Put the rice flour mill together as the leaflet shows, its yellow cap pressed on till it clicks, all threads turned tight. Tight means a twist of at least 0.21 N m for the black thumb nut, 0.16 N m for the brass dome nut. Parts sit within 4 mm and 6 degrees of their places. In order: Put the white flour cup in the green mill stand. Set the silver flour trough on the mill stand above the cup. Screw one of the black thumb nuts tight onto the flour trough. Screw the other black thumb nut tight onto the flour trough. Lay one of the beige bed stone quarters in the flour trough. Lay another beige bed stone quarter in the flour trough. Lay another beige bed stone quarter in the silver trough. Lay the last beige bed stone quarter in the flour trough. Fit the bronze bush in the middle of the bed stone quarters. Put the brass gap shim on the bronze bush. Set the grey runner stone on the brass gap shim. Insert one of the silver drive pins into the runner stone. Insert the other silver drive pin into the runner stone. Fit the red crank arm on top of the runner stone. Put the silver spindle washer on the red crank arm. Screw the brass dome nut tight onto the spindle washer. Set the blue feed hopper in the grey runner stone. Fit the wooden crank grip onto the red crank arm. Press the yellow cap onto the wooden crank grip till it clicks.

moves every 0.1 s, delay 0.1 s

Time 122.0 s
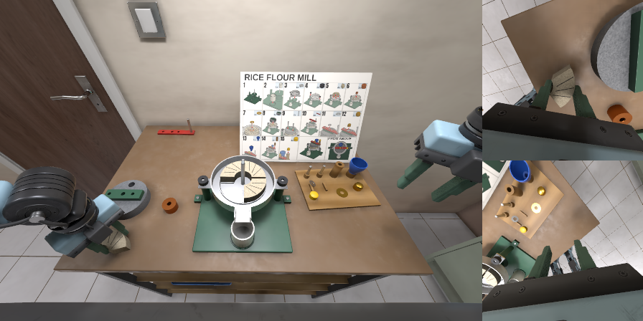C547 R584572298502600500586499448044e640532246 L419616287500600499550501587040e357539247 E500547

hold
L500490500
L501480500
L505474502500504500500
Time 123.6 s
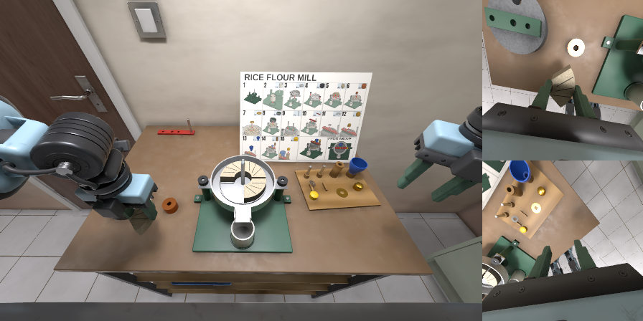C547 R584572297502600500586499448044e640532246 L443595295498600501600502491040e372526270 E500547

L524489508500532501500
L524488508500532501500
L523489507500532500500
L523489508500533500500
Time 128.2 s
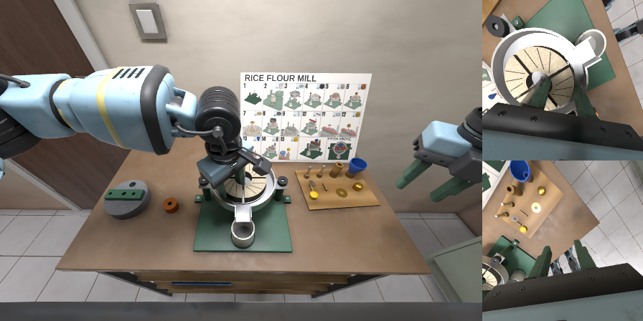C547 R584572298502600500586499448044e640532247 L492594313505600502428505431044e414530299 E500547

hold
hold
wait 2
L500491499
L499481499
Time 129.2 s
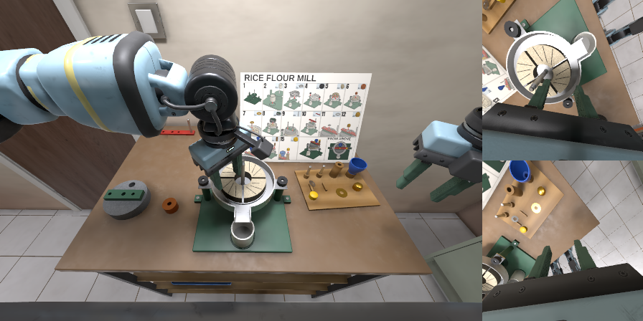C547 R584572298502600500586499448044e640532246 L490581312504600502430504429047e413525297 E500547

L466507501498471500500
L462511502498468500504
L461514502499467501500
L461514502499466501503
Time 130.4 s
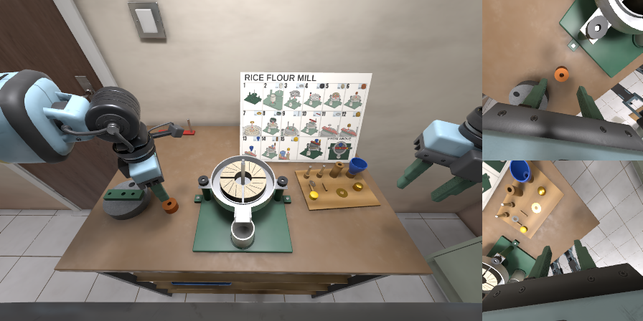C547 R584572298502600500586499448044e640532246 L447595313501600500549499413058e379528278 E500547

L500504500500500500500
L500501500
hold
hold
hold
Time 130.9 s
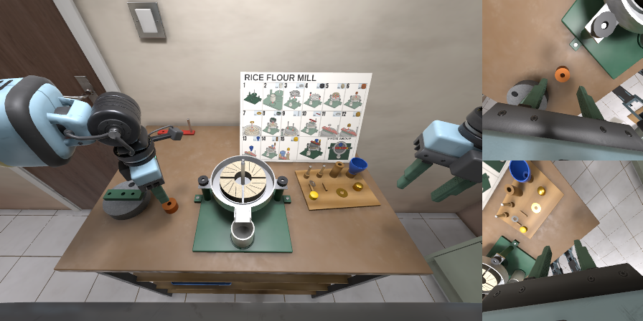C547 R584572298502600500586499448044e640532246 L446597313500600500550500413058e379530278 E500547

L500509500
L499520500
L499528500
L499529500
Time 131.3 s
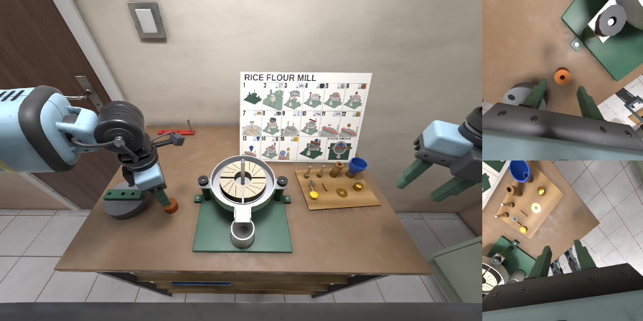C547 R584572298502600500586499448044e640532246 L446602313500600500550500413058e379532279 E500547

L500527500
L500523500
L500516500
L500509500
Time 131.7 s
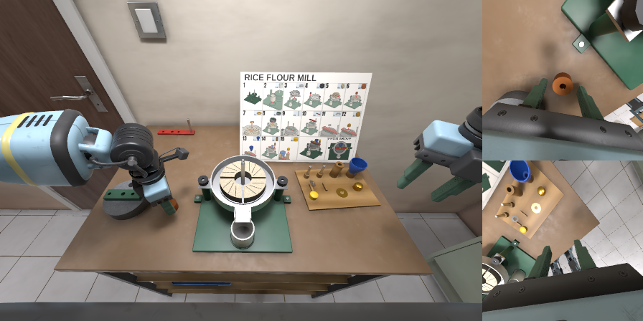C547 R584572298502600500586499448044e640532246 L446613313500600500550500413058e379537280 E500547

hold
hold
hold
L500500500499500500477
hold
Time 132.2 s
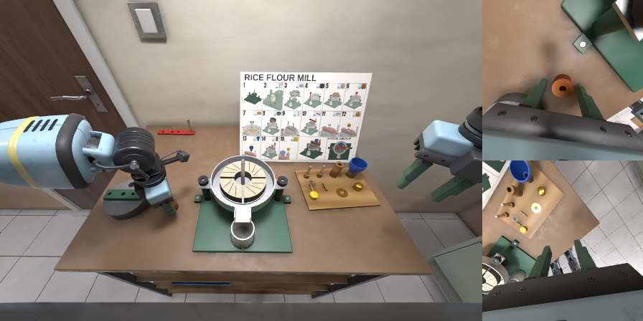C547 R584572298502600500586499448044e640532246 L446615313500600500550500413058e379539280 E500547

L500500500500500500500
hold
hold
L500500500500500500495
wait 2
L500489500e500491499
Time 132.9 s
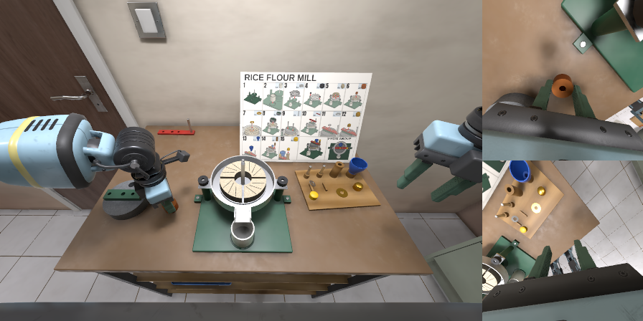C547 R584572298502600500586499448044e640532246 L446615313500600499550499413039e380539280 E500547

L501477500
L503465500
L505458500
L509455502
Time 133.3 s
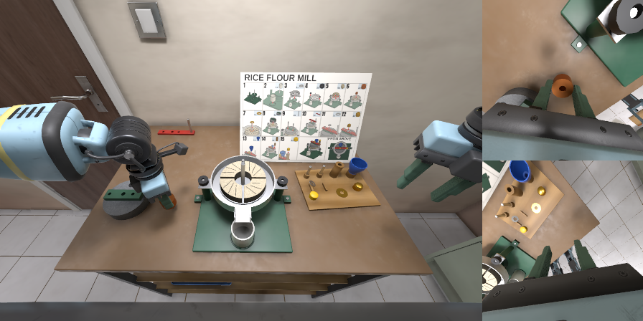C547 R584572298502600500586499448044e640532246 L447607313500600499550499413039e379534280 E500547

L515457502
Re500500500 L522460502500502501500e518477509
L529461503500504500500e523477512
L540463505500507500500e533477517
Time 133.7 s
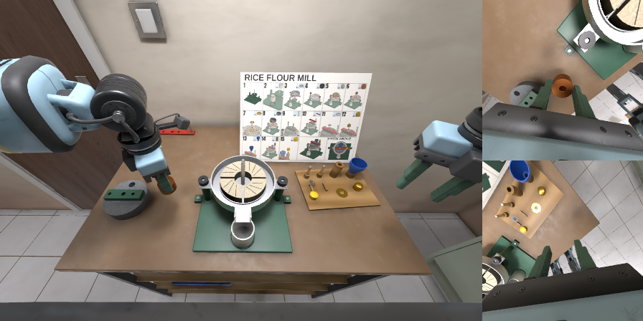C547 R584572298502600500586499448044e640532246 L453588314500600499549499413039e384525281 E500547

L549466506500509500500
L555470507500509500500
L557472507501509500500
L556474507501508500500
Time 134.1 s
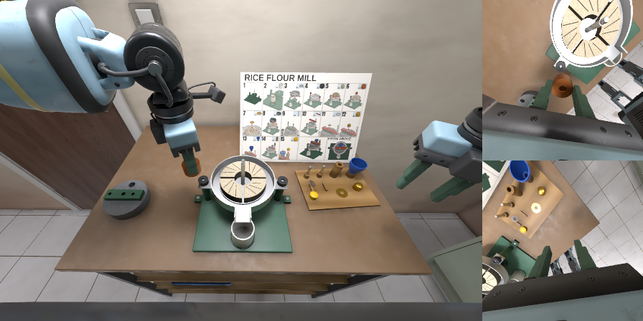C547 R584572298502600500586499448044e640532246 L473573316500600499538499408039e401517290 E500547

L553476506500507499500e550487510
L543484505500506499500
L530492503501504500500
L515499502501502500500
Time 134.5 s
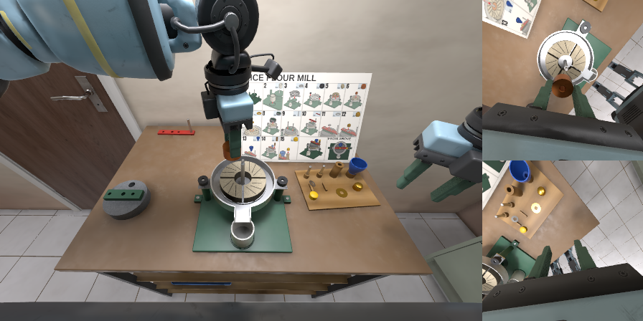C547 R584572298502600500586499448044e640532246 L495563319500600499528499404039e422512295 E500547

L505503501
L500504501
hold
hold
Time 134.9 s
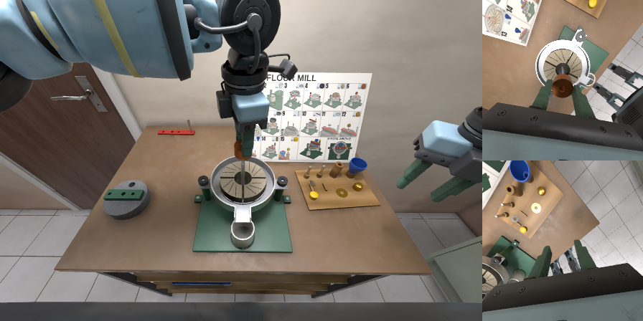C547 R584572298502600500586499448044e640532246 L500564320500600500526500403039e427512296 E500547

hold
hold
L500504500499500500500
L500509499
L500510499499500500500
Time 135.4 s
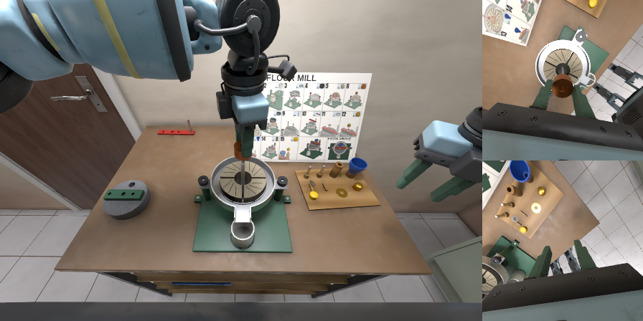C547 R584572298502600500586499448044e640532246 L499565320500600499526499403039e426513296 E500547

L500508500
L500505500
hold
hold
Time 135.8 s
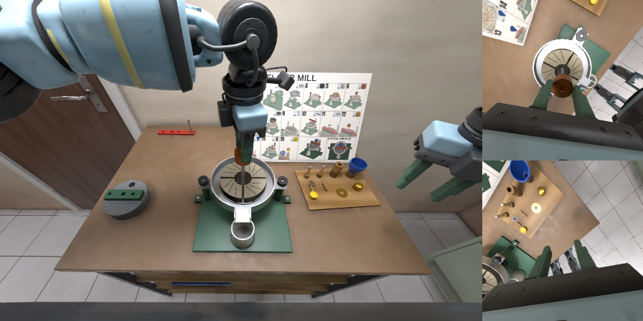C547 R584572298502600500586499448044e640532246 L500569320500600499526499403039e426515297 E500547

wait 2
L500499501
L500501501
L500503500
L500504500
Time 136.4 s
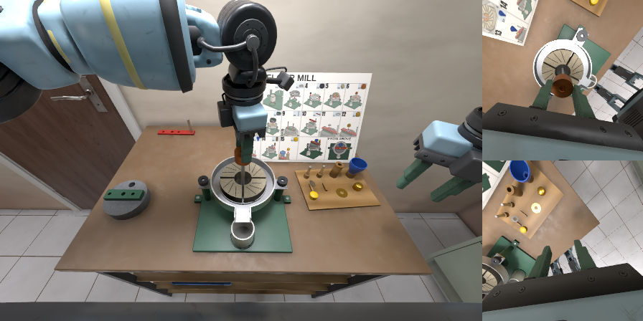C547 R584572298502600500586499448044e640532246 L499569320500600499526499404039e426515297 E500547

L500504500
L500505500
L500505500
L500504500
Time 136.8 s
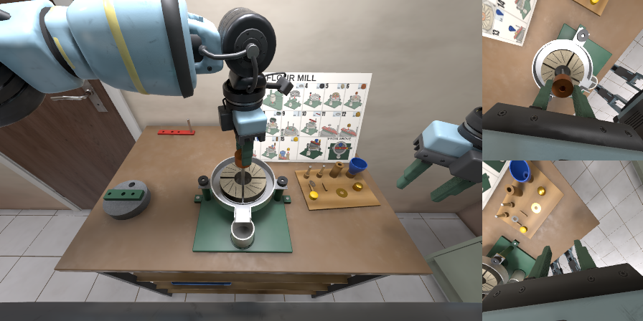C547 R584572298502600500586499448044e640532246 L500572320500600499526499403039e426516297 E500547

L500504499
L500504500
hold
hold
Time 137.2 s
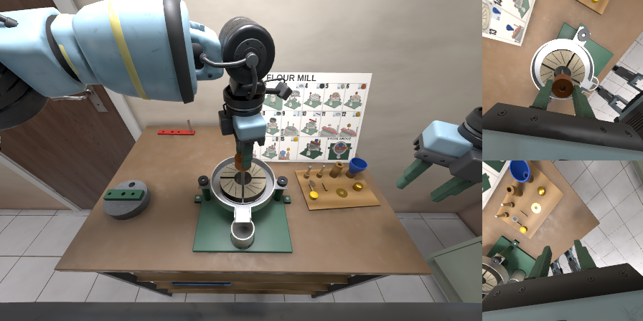C547 R584572298502600500586499448044e640532246 L499574320500600499526499403039e426517298 E500547

hold
L500506500
L500514500
L500519500
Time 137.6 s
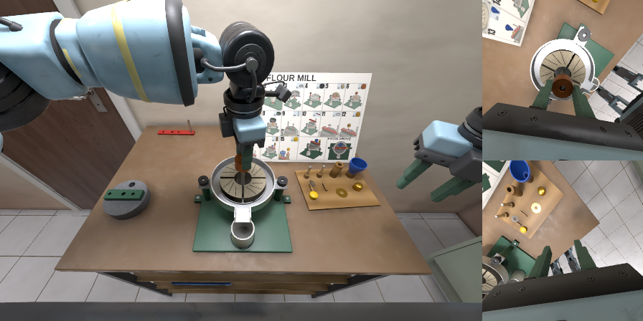C547 R584572298502600500586499448044e640532246 L500576320500600499526499403039e426518298 E500547

L500518500
L500519500
L500518500
L500517500e501507502
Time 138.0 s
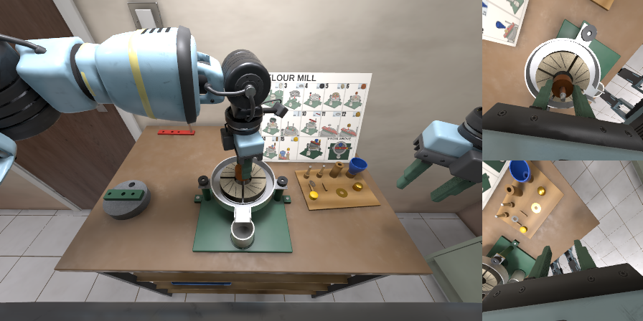C547 R584572298502600500586499448044e640532246 L500584320500600499526499404038e426522299 E500547

L500515500e499505501
L500511500e499505501
L500507500e499501500
hold
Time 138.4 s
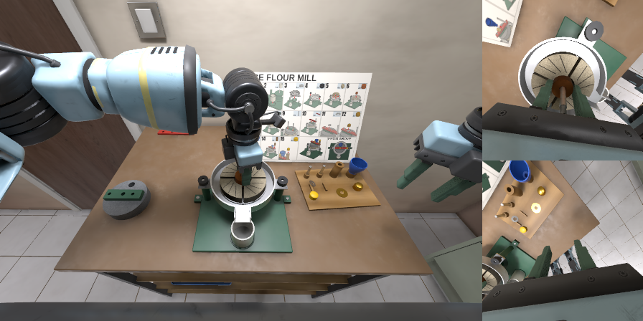C547 R584572298502600500586499448044e640532246 L500590320500600499526499403038e426525300 E500547

hold
hold
L500500500500500500512
hold
hold
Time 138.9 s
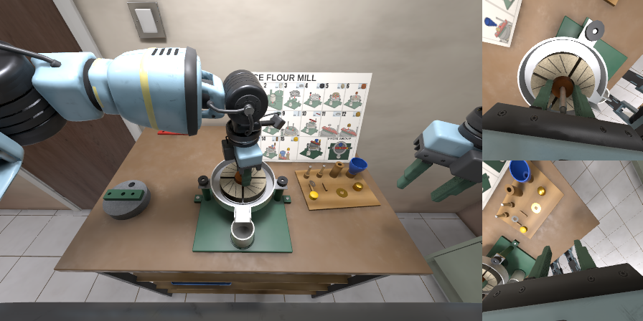C547 R584572298502600500586499448044e640532246 L500591320500600499526499403039e426525300 E500547

hold
hold
hold
R498508509500496500500 L500490499
R496516520500492500500 L499480499
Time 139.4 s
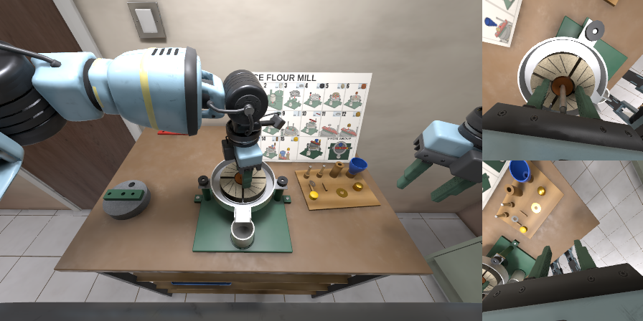C547 R584573298502600500586499449044e640532246 L500590320500600499526499403050e426525300 E500547

R493525532500488500500 L492476499500496500500
R491532540500485500500 L482478497499490500500
R490536544500483500500 L469483493499481500500
R490535543501484500500 L458490489500474500500
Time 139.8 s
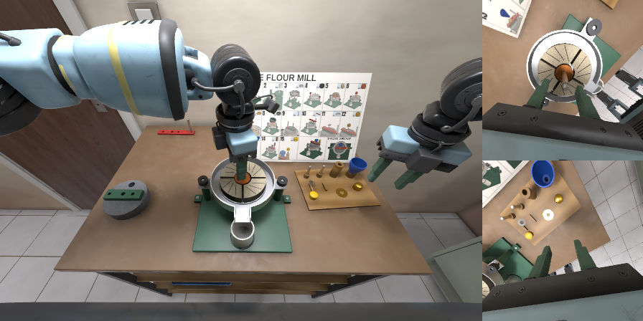C547 R580585312501600500594499467044e636533256 L494580318500600498536498407050e422520298 E500547

R492530533501488500500e486504524 L452493487500469500500
R495523521501492500500 L450494487500468500500
R498514510501496500500 L449493487500468500500e455492475
R500509503 L448493487500468501500e455492471
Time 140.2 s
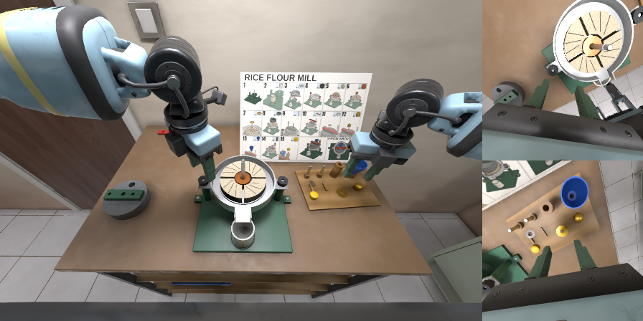C547 R578597325501600500598499483044e630535267 L473577313501600499574499433050e403516291 E500547

R500504501 L448493486499468501500
L449493487499468501500
R500500500 L449494488500468500500
L449493487500467500500
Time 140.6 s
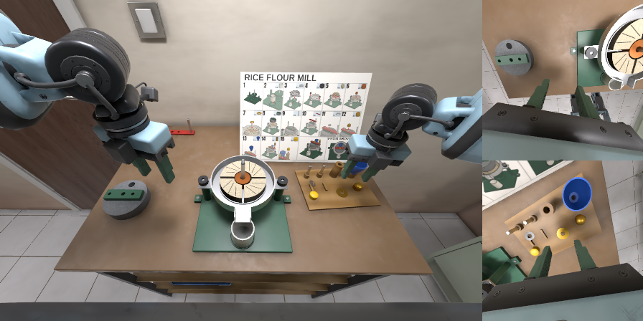C547 R578598325501600500599499483044e630536268 L451574307501600499597499475050e383515277 E500547

L449493487500468501500e465507460
L449493487499468501500e469509459
L449493488500468501500e471515459
L452494488500470501500e475517461
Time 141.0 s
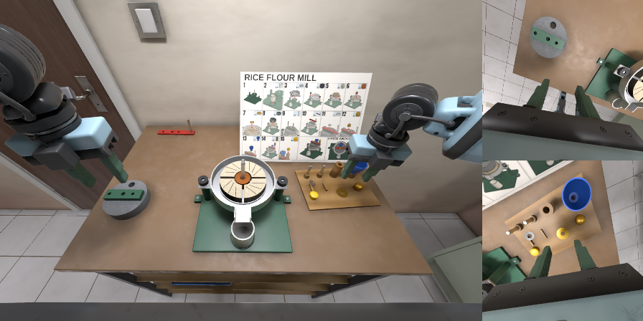C547 R578598325501600500599499483044e630536267 L429571301501600500597499524050e367518259 E500547

L464498491500477501500
L477502495499485501500
L489505498499493501500e495510494
L496506500e497509499
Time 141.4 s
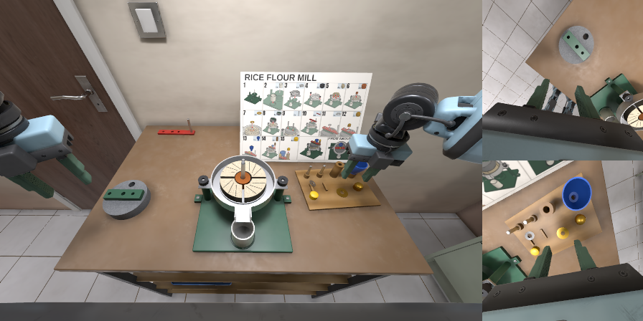C547 R578598325501600501599499483044e630536268 L415571298500600499585500552050e359525246 E500547

hold
hold
hold
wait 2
R500511500500499500500
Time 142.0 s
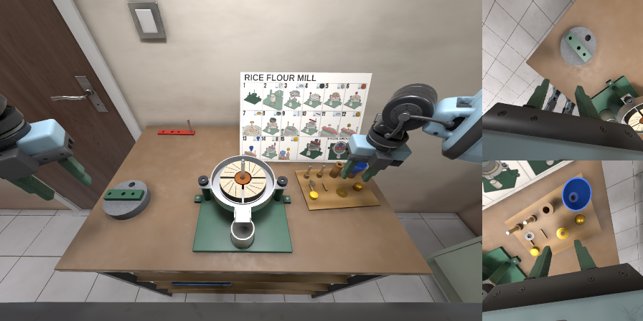C547 R578598325501600500599499483044e630536268 L414572298500600499585501553050e359528246 E500547

R500522499
R501529499
R501531500
R501530500
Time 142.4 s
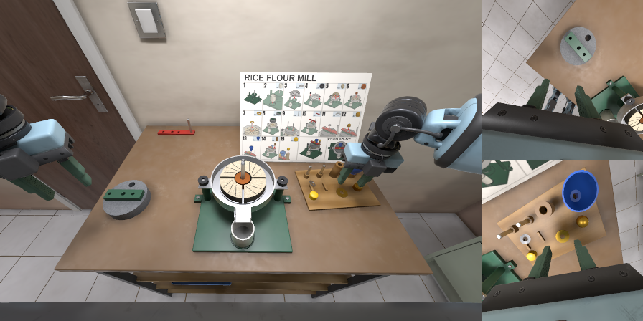C547 R578606325501600500599499484044e630539268 L414572298500600499585501552050e359528246 E500547

R500526500
R500517501
R500509501
R501504500
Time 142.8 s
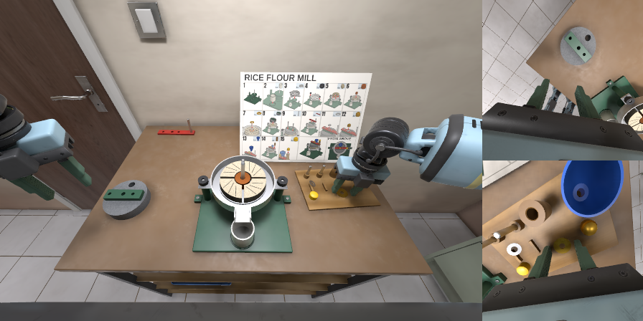C547 R578617325501600500599499484044e629544269 L414572298500600499585501552050e359528246 E500547

hold
hold
R500501500500500500485
hold
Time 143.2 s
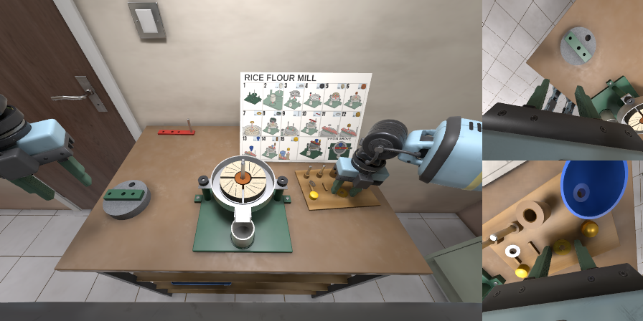C547 R578618325501600500599499484044e629544269 L414572298500600499585501552050e359528246 E500547

hold
hold
hold
hold
hold
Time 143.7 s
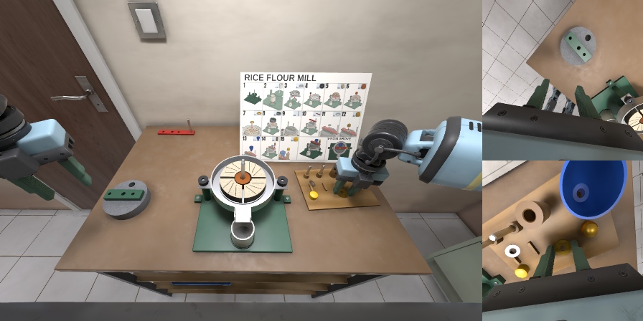C547 R578618325501600500599499484032e629544269 L414572298500600499585501552050e359528246 E500547

hold
R500491500
R497480499e500489500
R487470499500497500500
R475467498500494500500
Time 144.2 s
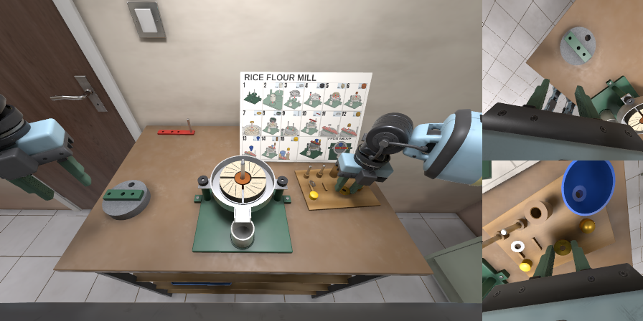C547 R577612325501600500599499484032e629542269 L414572298500600499585501552050e359527246 E500547

R462466498500490500500
R452467497499488500500 L500501500
R448468496499487500500
R448468496500486500500e471482525
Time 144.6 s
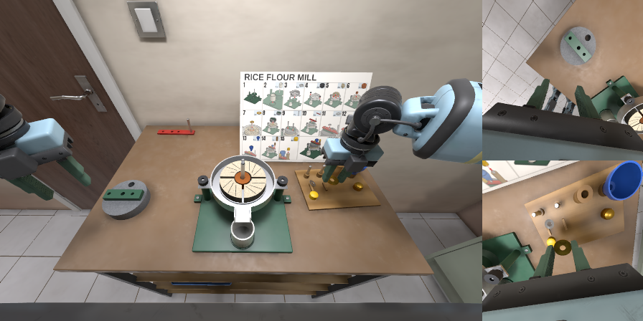C547 R559597323501600500600499499032e623536276 L415572298500600499585501552050e359527246 E500547

R449468496500487500500e468480524
R449468497500487500500e463480524
R448468497500487500500e461480522
R449467497500487500500
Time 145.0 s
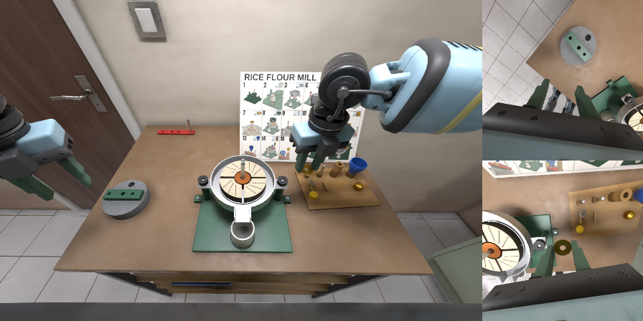C547 R537583322501600501598499520032e609528287 L415572298500600499585501552050e359528246 E500547

R449468496500487501500
R448468497500487501500
R449468497500487500500
R452470497500487500500
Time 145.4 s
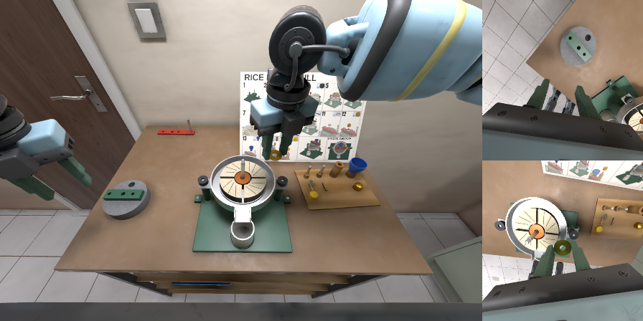C547 R514569320501600501592499538032e590520294 L415572298499600499585501552050e359528246 E500547

R462479497500490500500
R474490498500493500500
R487498499
R496504500
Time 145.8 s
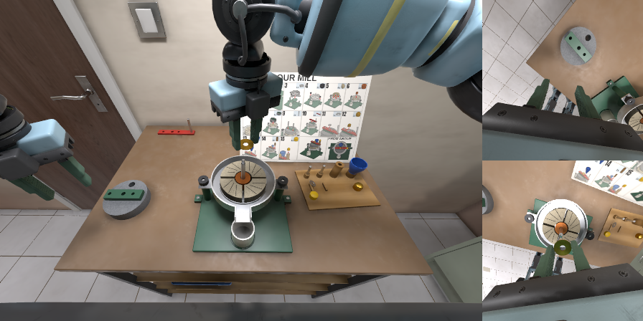C547 R499562319501600501586498551032e574516297 L415572298500600499585501552050e359528246 E500547

hold
hold
hold
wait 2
R500507501
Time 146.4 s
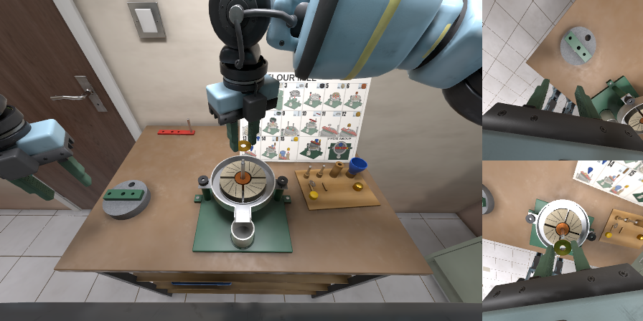C547 R499563319501600501586499551032e573516297 L415572298500600499585501552050e359528246 E500547

R500514501
R500519501501500501500
R500520502
R500517501e503505501
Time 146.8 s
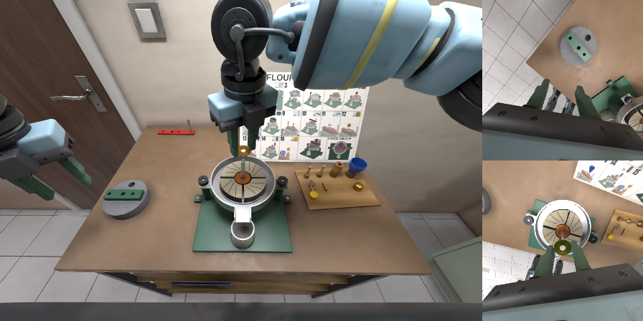C547 R499568319500600501586499551032e574519298 L415572298500600499585501552050e359528246 E500547

R500513500
R500506500
hold
hold
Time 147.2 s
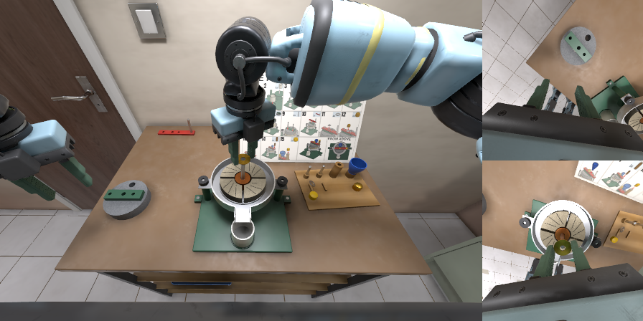C547 R499574320500600502586499551032e574521299 L414573298500600499585501553050e359528246 E500547

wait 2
R500500500
hold
R500502500
R500504500
R500505500
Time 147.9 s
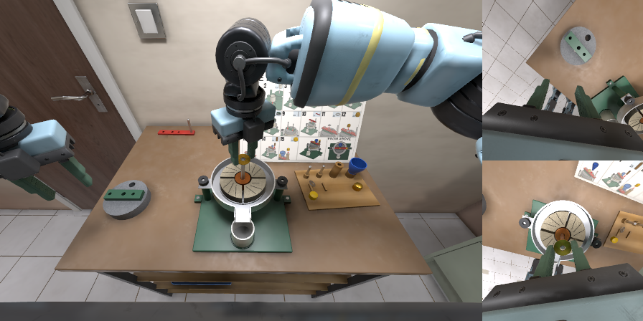C547 R499575320500600502586499551032e574521299 L415573298500600499585501552050e359528246 E500547

R500505500
R500505500
R500504500
R500504500
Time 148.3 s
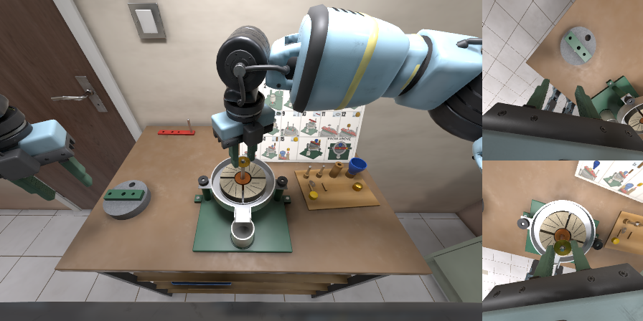C547 R499577320500600502586499551032e575522299 L415573298500600499585501552050e359528246 E500547

R500505500
R500505500
R500505500
R500500500
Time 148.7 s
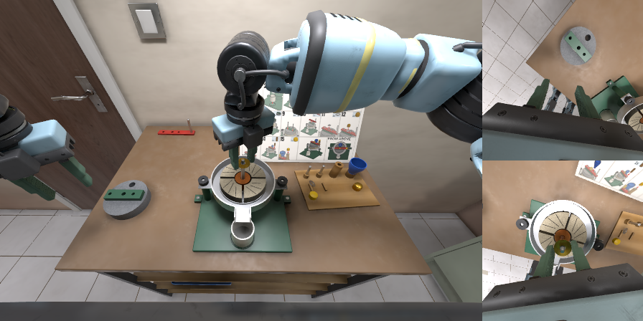C547 R499578320500600502586499551033e575523299 L415573298500600499585501552050e359528247 E500547

hold
hold
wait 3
R499501500
hold
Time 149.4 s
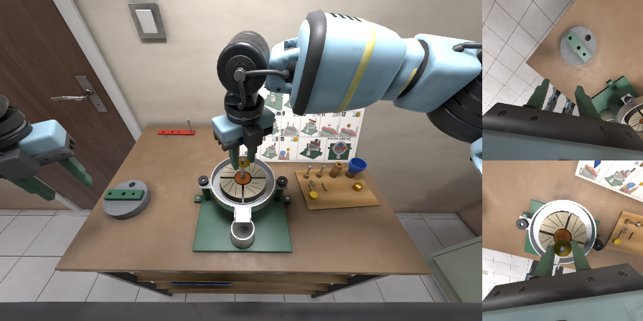C547 R499578320500600502586499551032e575523299 L415573298500600499585501552050e359528246 E500547

R500501499
R501501499
hold
R502500501
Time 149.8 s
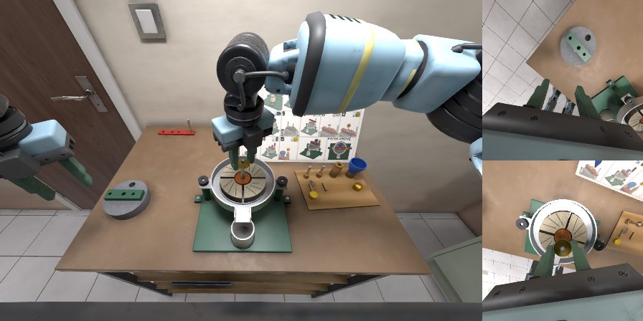C547 R499578320500600502586499551032e575523299 L415573298500600499585501552050e359528246 E500547

R501500502
hold
R500500502
R499500502
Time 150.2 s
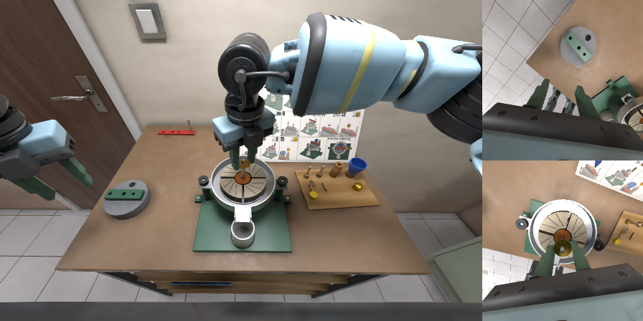C547 R499578320500600501586499551032e575523299 L415573298500600499585501552050e359528247 E500547

hold
R500500501
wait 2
R500501501
R500503501
R500504501
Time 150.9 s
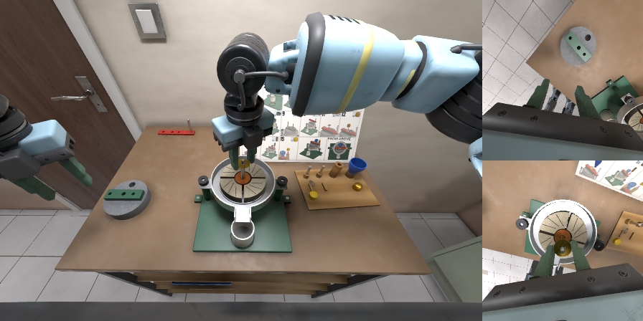C547 R499579320500600501586499551032e575523299 L415573298500600499585501552050e359528247 E500547

hold
hold
hold
R501507501
R501514501
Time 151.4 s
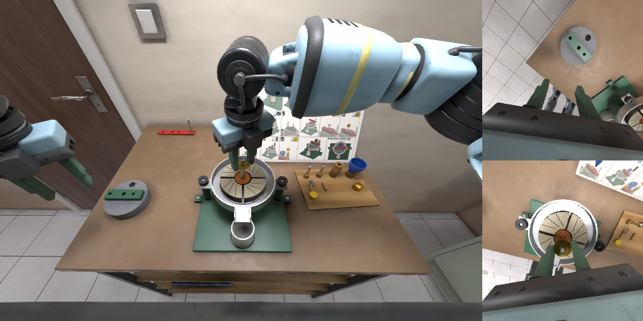C547 R499579320500600501586499551032e575524300 L415573298500600499585501552050e359528247 E500547

R500519501
R500519501
R501518501
R501516500
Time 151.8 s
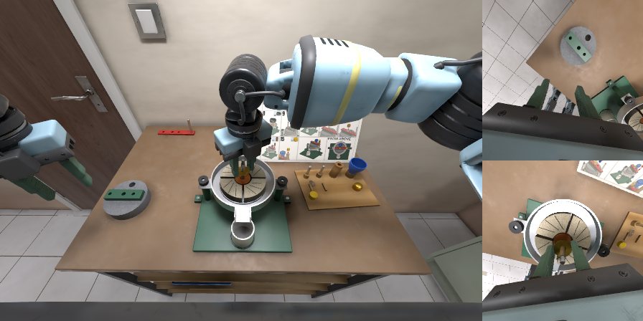C547 R499586320500600501586499551033e575528300 L415573298500600499585501552050e359528246 E500547

R501512501
R501507501
R501504501
hold
